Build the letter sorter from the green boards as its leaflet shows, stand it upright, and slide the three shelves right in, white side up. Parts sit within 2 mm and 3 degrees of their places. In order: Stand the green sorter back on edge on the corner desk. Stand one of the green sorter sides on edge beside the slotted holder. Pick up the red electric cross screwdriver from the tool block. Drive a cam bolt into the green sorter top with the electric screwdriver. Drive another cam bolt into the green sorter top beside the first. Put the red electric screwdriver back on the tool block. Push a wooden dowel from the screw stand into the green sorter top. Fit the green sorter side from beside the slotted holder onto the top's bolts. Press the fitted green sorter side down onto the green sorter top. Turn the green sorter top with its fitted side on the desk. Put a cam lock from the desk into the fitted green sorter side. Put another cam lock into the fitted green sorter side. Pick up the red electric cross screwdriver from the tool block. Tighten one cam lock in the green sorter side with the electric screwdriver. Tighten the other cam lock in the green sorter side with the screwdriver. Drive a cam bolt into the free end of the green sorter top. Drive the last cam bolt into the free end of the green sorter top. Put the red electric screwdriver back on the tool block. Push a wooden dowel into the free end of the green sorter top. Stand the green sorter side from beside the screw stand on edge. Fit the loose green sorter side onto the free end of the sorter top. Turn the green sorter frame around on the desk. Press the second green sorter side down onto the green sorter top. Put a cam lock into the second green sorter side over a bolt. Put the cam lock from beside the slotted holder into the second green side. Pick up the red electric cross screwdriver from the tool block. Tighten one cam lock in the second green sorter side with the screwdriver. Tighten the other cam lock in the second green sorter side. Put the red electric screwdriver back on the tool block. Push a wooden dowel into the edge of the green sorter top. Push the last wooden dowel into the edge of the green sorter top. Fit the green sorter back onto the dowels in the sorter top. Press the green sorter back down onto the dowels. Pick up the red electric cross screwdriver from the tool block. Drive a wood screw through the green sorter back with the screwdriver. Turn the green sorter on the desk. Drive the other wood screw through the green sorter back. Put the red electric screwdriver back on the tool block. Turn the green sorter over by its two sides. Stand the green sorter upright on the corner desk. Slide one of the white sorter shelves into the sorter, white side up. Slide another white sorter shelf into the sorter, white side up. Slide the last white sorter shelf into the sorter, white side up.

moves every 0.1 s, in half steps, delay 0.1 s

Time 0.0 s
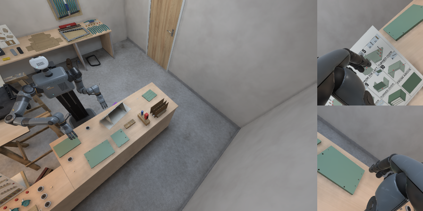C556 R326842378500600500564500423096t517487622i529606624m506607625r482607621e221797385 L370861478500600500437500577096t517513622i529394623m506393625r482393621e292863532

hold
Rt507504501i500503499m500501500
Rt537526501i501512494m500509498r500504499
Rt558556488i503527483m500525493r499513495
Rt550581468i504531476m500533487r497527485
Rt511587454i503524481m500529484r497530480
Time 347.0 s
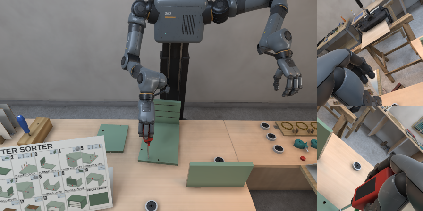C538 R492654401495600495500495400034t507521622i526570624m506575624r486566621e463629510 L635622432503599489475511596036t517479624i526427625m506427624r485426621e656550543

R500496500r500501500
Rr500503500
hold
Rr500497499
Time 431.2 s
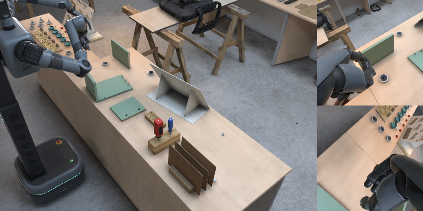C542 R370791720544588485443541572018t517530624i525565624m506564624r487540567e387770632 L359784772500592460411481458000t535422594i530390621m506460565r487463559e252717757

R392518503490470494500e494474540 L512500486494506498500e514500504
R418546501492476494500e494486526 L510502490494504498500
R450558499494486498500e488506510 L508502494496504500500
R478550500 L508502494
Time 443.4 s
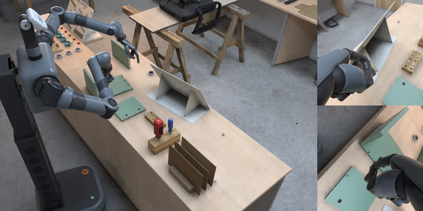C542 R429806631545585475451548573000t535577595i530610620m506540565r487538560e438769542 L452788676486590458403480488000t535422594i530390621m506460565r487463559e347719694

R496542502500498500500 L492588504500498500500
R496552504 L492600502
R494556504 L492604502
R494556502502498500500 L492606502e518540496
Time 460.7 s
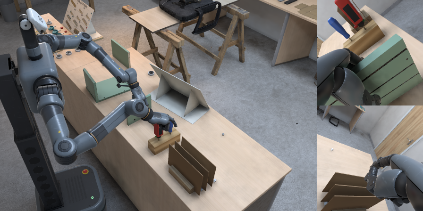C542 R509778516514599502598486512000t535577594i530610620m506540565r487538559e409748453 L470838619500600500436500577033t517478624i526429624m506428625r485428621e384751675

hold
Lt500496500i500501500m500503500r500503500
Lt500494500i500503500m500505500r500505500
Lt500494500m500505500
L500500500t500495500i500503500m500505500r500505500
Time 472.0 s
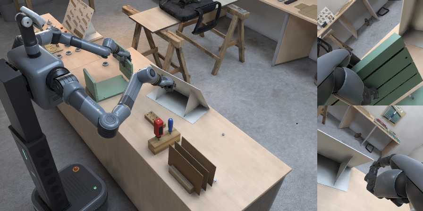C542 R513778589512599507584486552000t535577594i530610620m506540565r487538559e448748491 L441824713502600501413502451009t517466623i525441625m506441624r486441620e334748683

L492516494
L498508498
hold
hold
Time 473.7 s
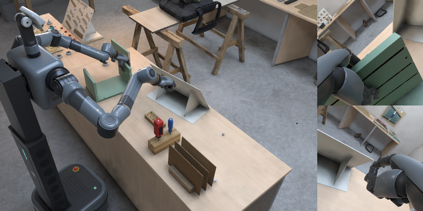C542 R513778588512599507584486552000t535577594i530610620m506540565r487538559e448748491 L440831713502600501412503452009t517466623i525441625m506441624r486441620e335751682

L500498500e496502500
L500496500e498498502
Le500496502
hold
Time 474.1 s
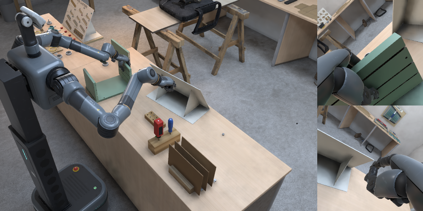C542 R513779589512599507584486552000t535577594i530610620m506540565r487538559e448748491 L440831713502600500412502452009t517466623i525441625m506441624r486442620e335751682

hold
hold
L500498500
L500504500
L500510500
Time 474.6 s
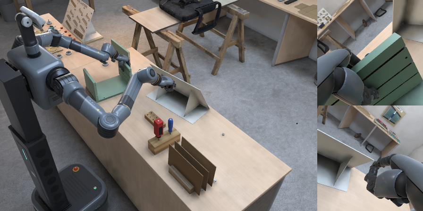C542 R513778589512599507584486552000t535577594i530610620m506540565r487538559e448748491 L440831713502600501412502452009t517466623i525441625m506441624r486442620e335751682

L500516500
L500522500
L498528500
L498532500
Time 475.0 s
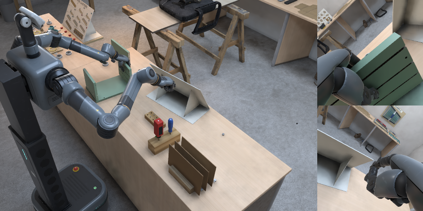C542 R513778588512599508584486552000t535577594i530610620m506540565r487538559e448748491 L440832713503600501412503452009t517466623i525441625m506441624r486442620e336752682

L498534500
L498536500t507455472i498529485m500514493
L498538500
L498538500
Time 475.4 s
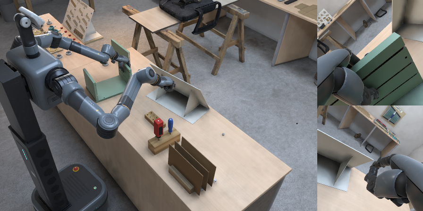C542 R512778588512599508584485552000t535577594i530610620m506540565r487538559e448748491 L440833712503600501412503452009t517466623i525441625m506441624r486442620e336753681

L498540502
L498540502
hold
hold
L498542500
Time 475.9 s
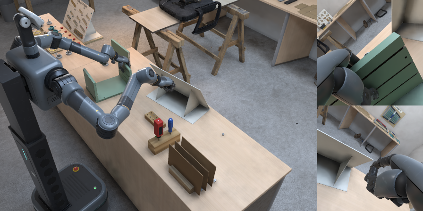C542 R512778588512599508584485552000t535577594i530610620m506540565r487538559e448748491 L440833712503600502412504452009t517466623i525441625m506441624r486442620e337754681

L498546500
L498548502
L498552502
L498554500
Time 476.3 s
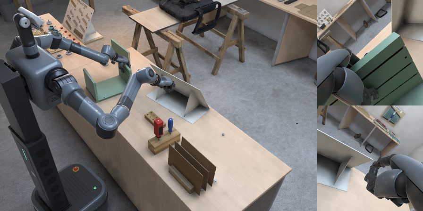C542 R512778588513599508584485552000t535577594i530610620m506540565r487538559e448748491 L440834712503600502412504452009t517466623i525441625m506441623r486442620e337754680

L498556502
hold
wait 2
L498558500
L498560500
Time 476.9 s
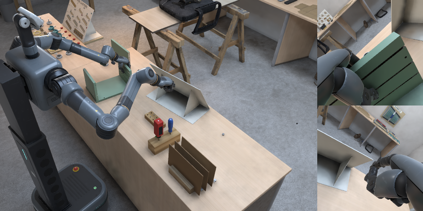C542 R512778587513599508584485552000t535577594i530610620m506540565r487538559e448748491 L440835712504600502412504452009t517467622i525441625m506442623r486442619e337755680

L496560500
L496560500
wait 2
Rt500498502
Rt499484516i500499501m500499512r500498505
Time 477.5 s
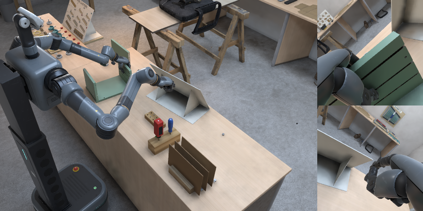C542 R512777587513599508584485552000t535577594i530610620m506540565r487538559e448748491 L441835713504600502412505452009t517468623i524442624m506442623r486442619e338755680

Rt493457529i500497502m500511539r501499528
Rt488431527i500496503m500542556r499521554
Rt485433513m500565544r496557554
Rt487449499m500556519r494568532
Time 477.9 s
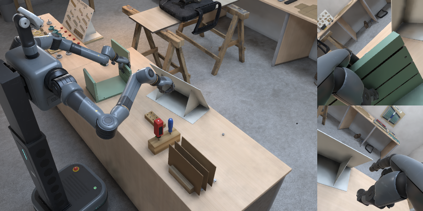C542 R512777587513599508584485552061t525514626i529607623m506576623r486557614e448748491 L441835713504600502412505452009t516468623i524442624m506442623r486443619e338755680

Rm500530502r496543508
Rm500510499r498519498
Rr499509498
hold
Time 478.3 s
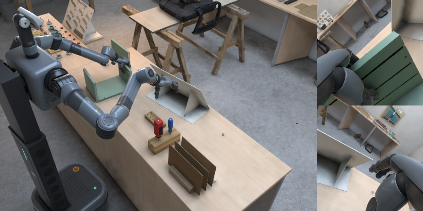C542 R512777587513599508584485552096t517488622i529606623m506606625r482603621e448748491 L441835713504600502412505452009t517468623i524442624m506442623r486443619e338755680

Rt500499500m500501500
hold
hold
hold
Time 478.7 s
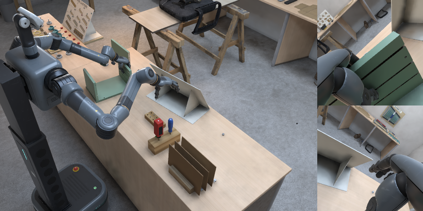C542 R512777587513599508584485552096t517487622i529606623m506607625r482607621e448748491 L441835713504600502412505452009t517468623i524442624m506442623r486443619e338755680

R500510520498490500500t500505502i499495502m500494500r501494500 L494550500t503474490i499514494m500506498r500502500
R486514528496476500500t500511502i499489501m500489500r501489500 L494540500t499500500i500501500m500501500r500501500
R472518536496462500500i499489501m500488500r501488500 L492530498t500501500i500499500m500499500r500499500
R458516542496452500500t500510500i499489499m500488500r501488500 L492516498t500501500i500499500m500499500r500498500
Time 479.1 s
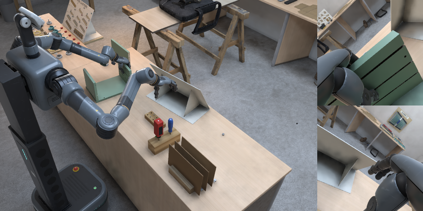C542 R508780592512599508574486565083t517496624i528595625m506597625r483597621e447747489 L440837712502600501412503452013t516470623i525440625m506441623r486442620e337755680

R444514543496444500500t500511500i499489500m500488500r501488500 L492500498t501501500i500499500m500498500r500497500
R438514541496442500500t500511500i499488500m500488500r501488500 L490494498t500502500i500498500m500498500r500497500
R438516541496442500500t500512500i499488500m500488500r501488500 L494478498t500507500i501491499m500491500r499491500
R442516543498440500500t500511500i499490500m500489500r501490500 L498458500i501491499m500489500r499491501
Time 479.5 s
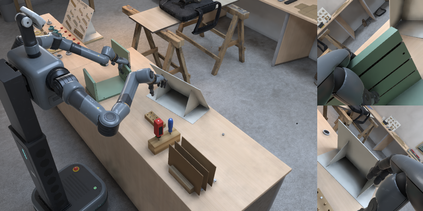C542 R495783601509599508540489591056t517509624i527581625m506582625r484582621e449743491 L439835712502600501412502452020t516473623i525435625m506436624r486437620e335754681

R442516543498440500500t500509500i500495500m500495500r500495500 L500436502i501492499r499492501
R442518543496442500500t500502500i500497500m500497500r500497500 L496420502500498500500i500498500m500498501r500497501e480452522
R442518541496442500500t500503500 L480416504500496500500t501500501e466446524
R442516539496440500500t500501500i500497500m500498500 L456424510500492500500
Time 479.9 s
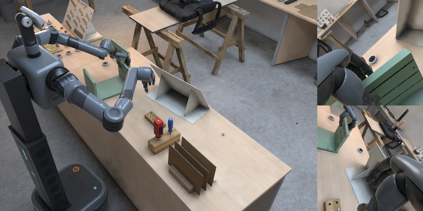C542 R484786610506599509502491600043t517516624i526576625m506576625r485576621e453743495 L438821713502600501413503451032t516477623i526429624m506428624r485429621e332748684

R440516543496440500500t500506499i500495499m500497499 L424436521502484498500
R439516545496442500500t500501500i500499500m500499500 L400448529502480498500
R439516545496440500500i500502500m500501500 L390454533502478498500
R442516543496442500500 L390454531500478498500
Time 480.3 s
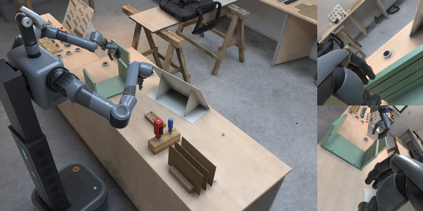C542 R469790620503600507452495588038t517519624i526573625m506574624r485575621e459751511 L418806718504600504421506439031t517477624i526429624m506430624r485430621e309737687

R442518543496442500500 L392456529500478498500e406450487
R442518541496442498500 L392454529502478498500e412444481
R442516541496442498500 L390454531502478498500e412440473
R442516543496442500500e505522590 L390454531502478498500
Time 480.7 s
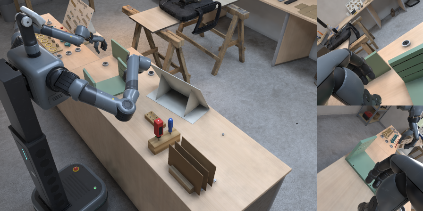C542 R458794628501600505422498562040t517518624i526575625m506575624r485575621e462755524 L397797724506600506431508428031t517477624i526429624m506430624r485430621e294729685

R439516545496442500500 L390454531502478500500
R440516543496442498500 L392456531500478500500
R446512539496446498500 L400456529500478498500
R450514535496450500500 L410460525502480498500
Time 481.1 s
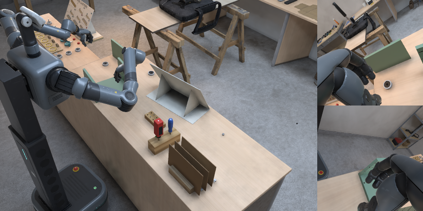C542 R443798638501600502402500518040t517518624i526575625m506575624r485575621e462759549 L370785731506599509446511417031t517477624i526429624m506430624r485430621e274712673

R462510528498462500500 L432468519502486500500
R476508518498476500500 L456482512500492500500
R490504508500488500500 L480492506500496500500
R498502502
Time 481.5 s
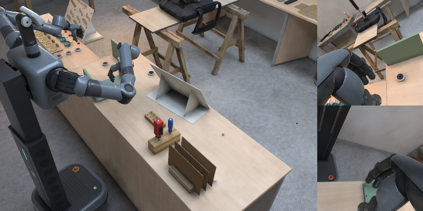C542 R437799643500600500400500497040t517518624i526575625m506575624r485575621e460759559 L360781734506599510452512413031t517477624i526429624m506430624r485430621e270706667

hold
hold
hold
L498500500
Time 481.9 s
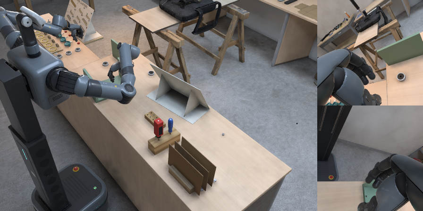C542 R437799643500600500400500497040t517518624i526575625m506575624r485575621e459759559 L360781734506599510452512413031t517477624i526429624m506430624r485430621e269706667

B500500504
B500500514
B500500529
L496500500 B500500544
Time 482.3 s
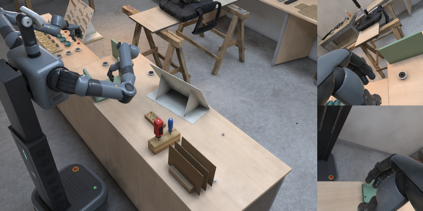C542 R436800645500600501400500494040t517518624i526575625m506575624r485575621e459759561 L356781734506599510455512412031t517477624i526429624m506430624r485430621e268706666

R494498502 B500500556
R494498502 L494502502 B500500565
L496500500 B500500570
R500500500 B500500572
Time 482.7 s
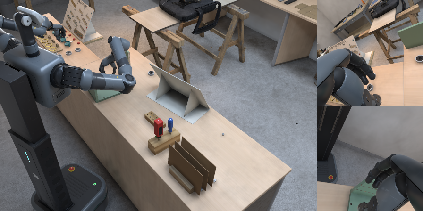C542 R419799660500600500403500477040t517518624i526575625m506575624r485575621e458759579 L325781734504599511471512405031t517477624i526429624m506430624r485430621e252706652

L500498498 B500500571
B500500567
B500500560
B500500550
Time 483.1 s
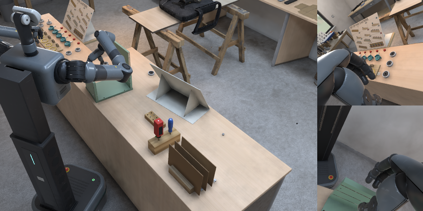C542 R394799675500600500411500455040t517518624i526575625m506575624r485575621e450759609 L285781725501599512493512401031t517477624i526429624m506430624r485430621e232706626

L502500500 B500500537
R504500498 B500500522
R506500498500500500500 L506498500
L508498502
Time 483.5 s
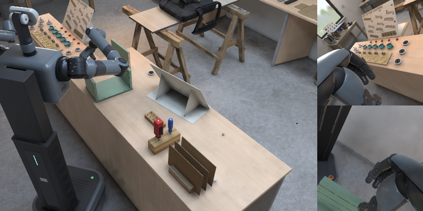C542 R385799679500600500414501448040t517518624i526575625m506575624r485575621e446759617 L273781720501599512501512401031t517477624i526429624m506430624r485430621e228706617

hold
hold
hold
L498500498
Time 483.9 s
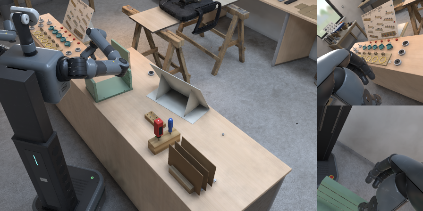C542 R386799679500600500414500449040t517518624i526575625m506575624r485575621e446759617 L274781721500599512501512401031t517477624i526429624m506430624r485430621e228706618

hold
hold
hold
hold
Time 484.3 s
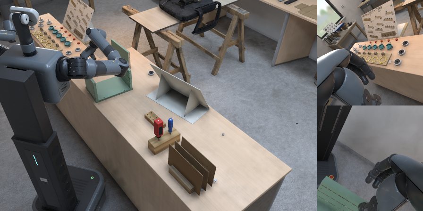C542 R386799679500600500414500449040t517518624i526575625m506575624r485575621e446759617 L274781721500599512501512401031t517477624i526429624m506430624r485430621e228706618

R496512500
R492526498
R488540496500498500500
R488546496
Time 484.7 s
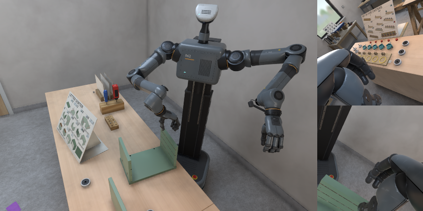C533 R519677466500600500592500540040t517518624i526575625m506575624r485575621e467633536 L623654410498599488512512599031t517477624i526429624m506430624r485430621e682580506

R510538501
R508528501
R504514502
hold
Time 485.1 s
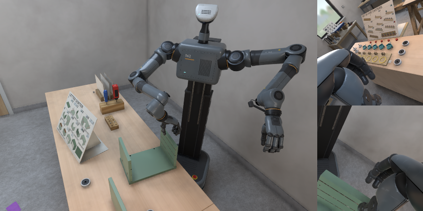C533 R521685467500600500591500541040t517518624i526575625m506575624r485575621e469637536 L624654410498599488512512599031t517477624i526429624m506430624r485430621e683580506

hold
hold
hold
R496516496502498498500t500503500i500498500m500497500r500497500
R491534495t500505500i500495500m500495500r500495500
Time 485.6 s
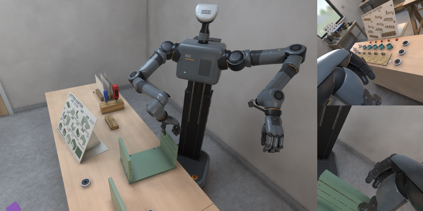C533 R521685466500600500591500541040t517518624i526575625m506575624r485575621e469637536 L623654410498599488512512599031t517477624i526429624m506430624r485430621e683580506

R494548499502498500500
R498556500t500511498i500495499m500498499
R500560502t500501500i500499500m500499500
R500558502t500508498i500496499m500497499
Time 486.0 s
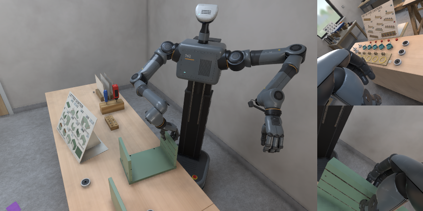C533 R520696466500600501591499542027t517527623i526569624m506570624r485571621e472639535 L623654410498599488512512599031t517477624i526429624m506430624r485430621e683580506

R502548502t500496501i500501501m500500501
R500534500
R500518500
R500506500
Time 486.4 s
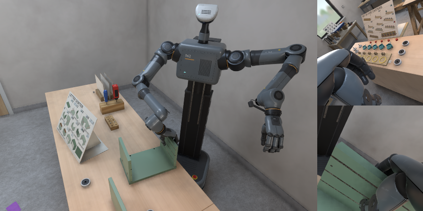C533 R520706466500600501591499542029t517524624i526570625m506570625r485571621e475643535 L623654410498599488512512599031t517477624i526429624m506430624r485430621e683580506

hold
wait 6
Rt500506500i499494500m500494500r500495500
hold
Rt500506500i499493500m500494500r500495500
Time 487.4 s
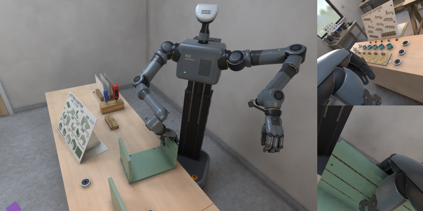C533 R520706466500600501591499542025t517526624i525567625m506567625r486568621e475643535 L623654410498599488512512599031t517477624i526429624m506430624r485430621e683580506

Rt500505500i499493500m500494500r500495500
R498500500t500505499i500499499m500499499r500495500
Rt500505500r500495500
Rt500505500m500501499r500500499
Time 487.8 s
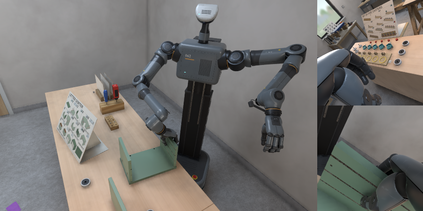C533 R520706466500600501591499542015t517533624i525564625m506564625r486563621e475643535 L624654410498599488512512599031t517477624i526429624m506430624r485430621e683580506

Rt500499500i500499500m500499500r500498499
Rt501516494i499488497m500493498r500496498
Rt504533483i498478492m500488495r500494498
Rt507543473i498472487m500485493r501492497
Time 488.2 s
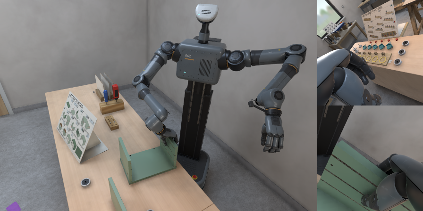C533 R520706466500600501591499542011t517536623i525563625m506563625r486564621e475643535 L624654410498599488512512599031t517477624i526429624m506430624r485430621e683580506

R498498500
Rt507542474i498472487m500485494
hold
hold
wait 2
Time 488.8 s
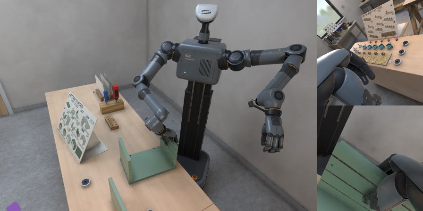C533 R520706466501600501591499542009t516537623i525562624m506563625r486563621e475643535 L624654410498599488512512599031t517477624i526429624m506430624r485430621e683580506

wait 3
R500498498498506500500
R501498494498516500500
R503498490500526500500
R507498487500532500500
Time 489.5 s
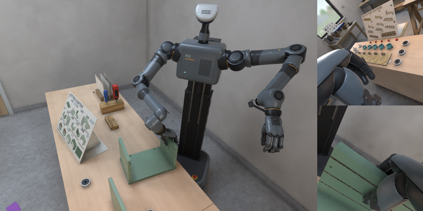C533 R520706465501600501595499532009t515537623i525561624m506563625r486565621e474644537 L623654410498599488512512599031t517477624i526429624m506430624r485430621e683580506

R506498485500536500500t510542474i498474488m500484493
R507498487500538500500
R507498487500538500500e488504520
R504498485500538500500t514544473i498478489r501489496
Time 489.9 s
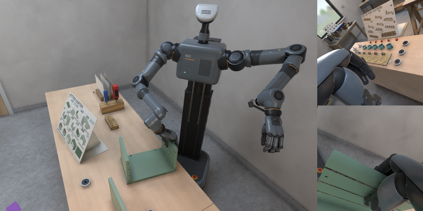C533 R522706462501600501600499510009t512535623i525558624m506563625r486568622e473645540 L623654410498599488512512599031t517477624i526429624m506430624r485430621e683580506

R506498481500538500500
R507498473500538500500i498481491
R508498467500540500500
R506498467500540500500t517545472r501488496
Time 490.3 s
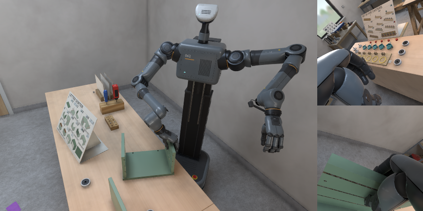C533 R523706457501600500599499483009t511535623i524558624m506563625r485569621e473646542 L623654410498599488512512599031t517477624i526429624m506430624r485430621e683580506

R504498467500538500500
R500498466500538500500
R498500464500540500500
R496500464500540500500
